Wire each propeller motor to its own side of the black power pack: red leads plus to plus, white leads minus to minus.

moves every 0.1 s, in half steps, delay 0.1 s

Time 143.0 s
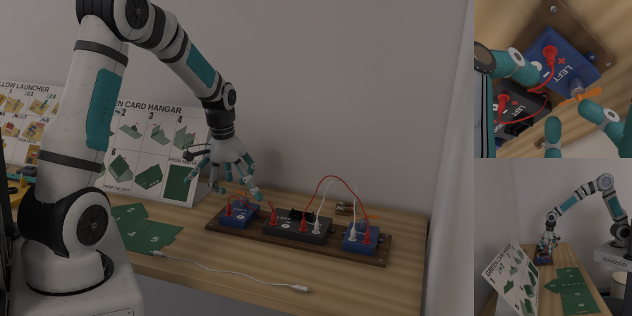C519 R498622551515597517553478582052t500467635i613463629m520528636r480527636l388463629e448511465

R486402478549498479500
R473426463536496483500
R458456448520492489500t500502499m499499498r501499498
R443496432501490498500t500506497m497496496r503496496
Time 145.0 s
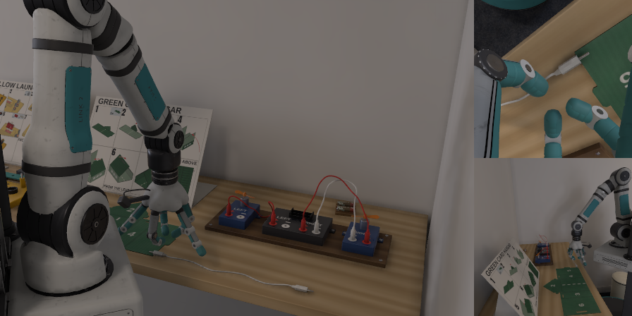C519 R461642509500600500537500593025t500479633i609465633m512517632r488517632l390465632e435504445

R502500501
Ri504498496
Ri504498496
hold
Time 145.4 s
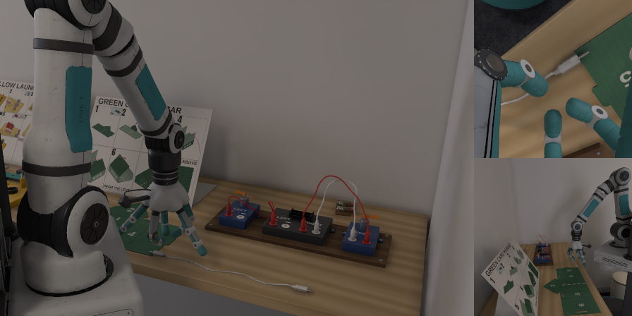C519 R462642509500600500537500593025t500479633i611464631m512517632r488517632l389463630e435504445

Ri502499498
R498502499i501500499
R496510500
R495522502
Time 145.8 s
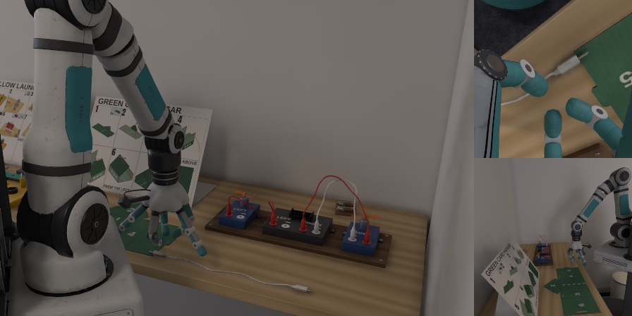C519 R461643509500600500537500593025t500479633i613463629m512517632r488517632l389463630e436504445

R491534505
R489542506
R492540503
R496532500
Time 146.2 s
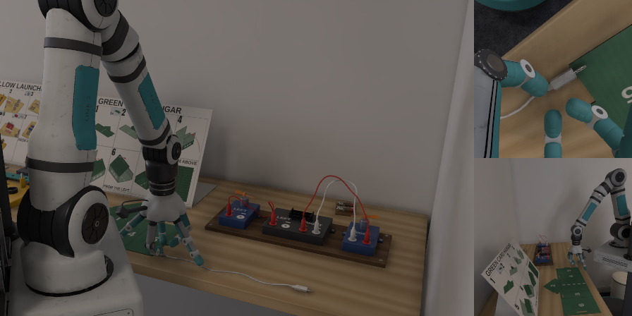C519 R459650510500600500537500593025t500479633i613463629m512517632r488517632l388463630e438505452

R498522499
R499514497
hold
hold
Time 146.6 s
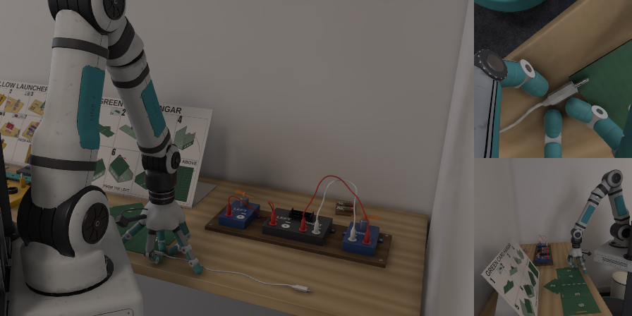C519 R459655510500600500537500593025t500479632i613463629m512517632r488517632l388463630e440507458

hold
Rt500503500m498497500r502498500l499500499
R500498500t500505500m497496500r503496500
Rm497496500
Rt500505500m497496500r503496500
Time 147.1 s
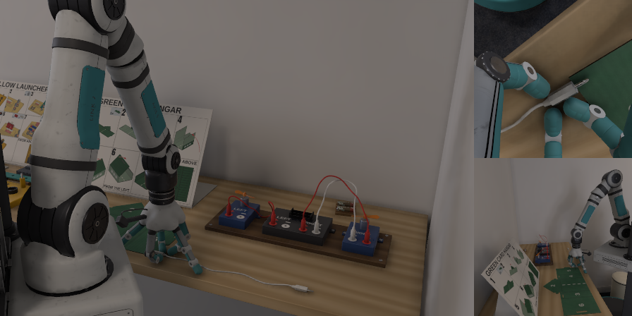C519 R459655511500600500537500593019t500482633i613463629m510514633r490515632l389464631e440507458

Rt500505500m497496500r503496500
Rt500505500m497496500r503496500
Rt500501500m499498500r503496500
Rt500499500m500500499r503496500
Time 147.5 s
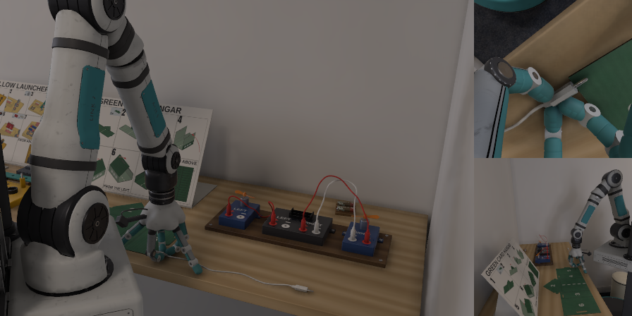C519 R459655511500600500537500593010t500487633i613463629m508511633r493510633l390464631e440507458

Rr503496500
Rt500503498i499500501m498498498r500499499
Rt500507496i496501504m497495497r501498497l500500499
Ri494502505m496495497l504501503
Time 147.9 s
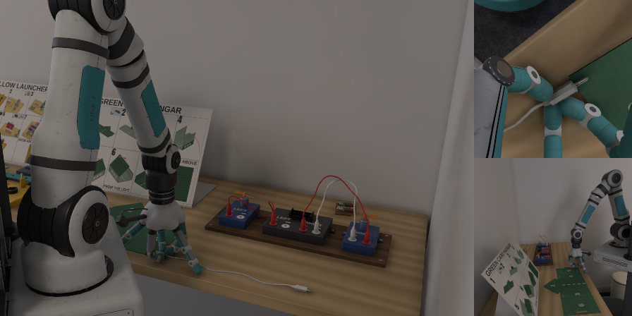C519 R459655511500600500537500593009t500486633i613463629m508511633r494508633l390464632e440507458

Ri494502505r502497497l506502505
Ri494502505l506502505
Ri494502505l505502504
Rt500506496i494502505m497494496r503496496l505502504
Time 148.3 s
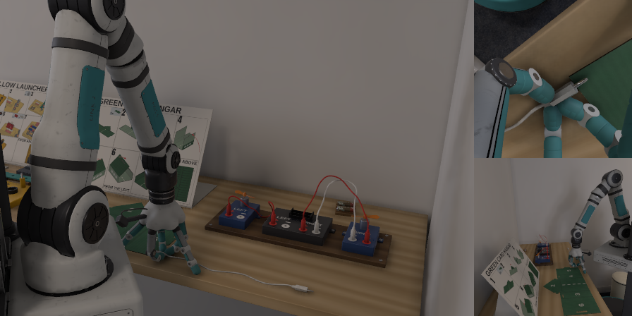C519 R459655511500600500537500593007t500488632i607465634m507511633r494509632l395466636e440507458

Ri494502505m496494496
R501500498t500507495i494502505m496494495r504495496
R501496498
R502490501500504500500
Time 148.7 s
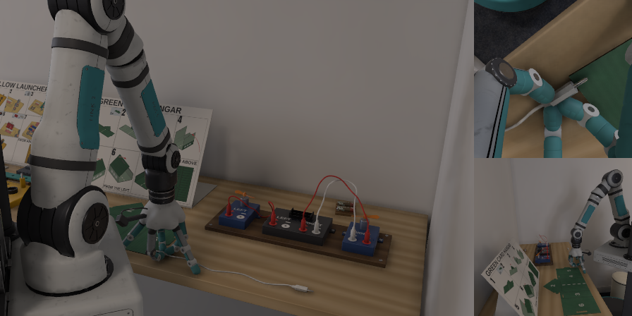C519 R459654511500600500537500593007t500488632i605466636m507510633r494508632l396466637e440507458

R507486503500512500500
R516482509500524500500
R526480516502538501500
R532480521502552501500
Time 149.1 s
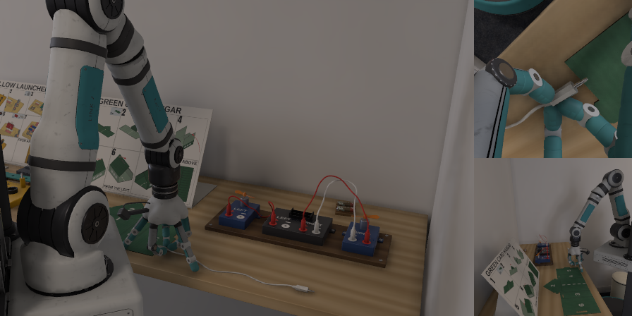C519 R461651512500600500549500587007t500488632i600467640m507510633r494508632l399467640e439507456

R539484526500562500500
R540486527498566499500
R542486528500568500500
R542484528501568498500
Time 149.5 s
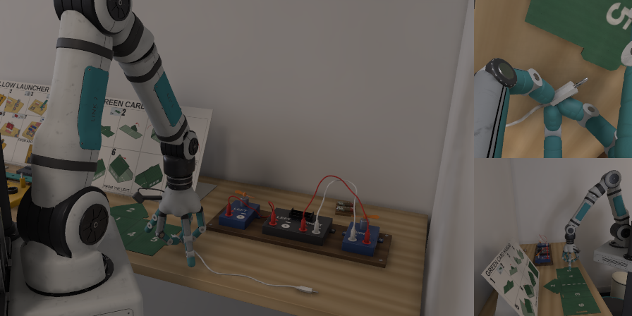C519 R469648518500600499582501557007t500488632i600467640m507510633r494508632l399468640e442507458

R542486528501568498500
R542486528500568500500
R542486528500568500500
R541490532501564498500
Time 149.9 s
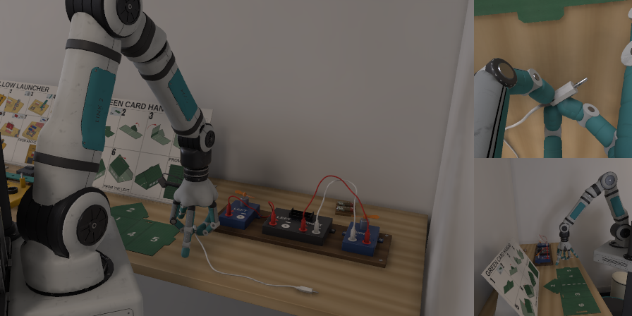C519 R479645524500600500600500509007t500488632i600467640m507510633r494508632l399468640e445509462

R541498536501558498500
R537506539500546500500
R533512539502534501500
R524514535503522499500
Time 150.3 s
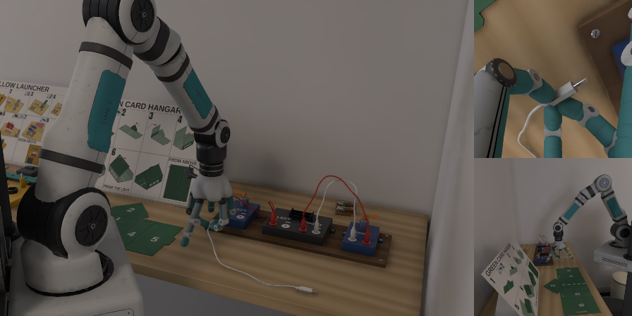C519 R487646533500600499596500471007t500488632i600467640m507510633r494508632l399468640e450512468

R516512527501510498500
R510508518
R506502511
R503494508
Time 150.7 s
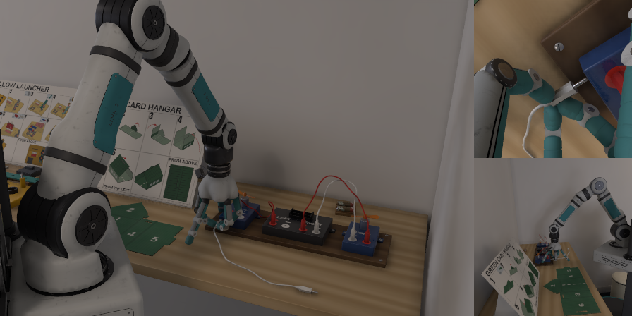C519 R491649538500600499593500464007t500488632i600467640m507510632r494508632l399468640e453516473

R501488507
R502484505
R504482506
R504482506
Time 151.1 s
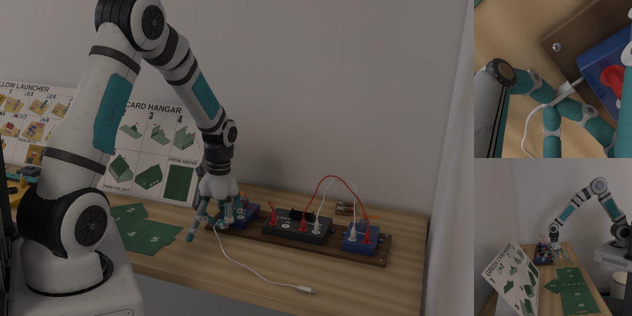C519 R491647539500600499593500464007t500488632i600467640m506511633r493508632l399468640e453516473

R504482506503500499500
R503482508504500500500
R503482508507500499500
R503482508509500495500
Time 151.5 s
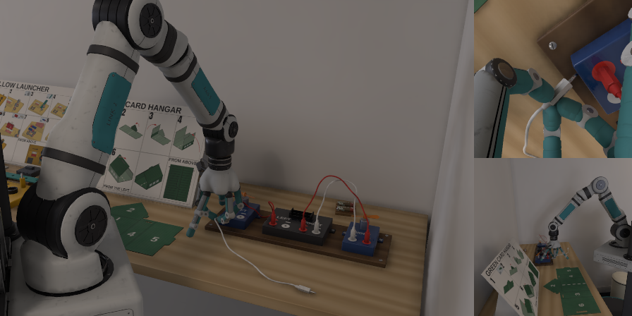C519 R491644540500600501593500464007t500488633i600467640m505511633r493508632l399468640e453515472

R505484509511500494500
R503486508511500496500
R504486506511500496500
R505488509511500496500
